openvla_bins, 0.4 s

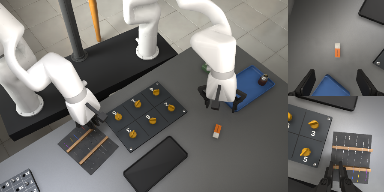R -191 99 1006, 23 67 70, -58 68 -46, 13. L 288 37 1016, 14 77 63, -90 -16 40, 89. Camera 991, 1 -55 -83

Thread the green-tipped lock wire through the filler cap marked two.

132 147 154 128 132 134 37 128 128 128 128 128 128 255
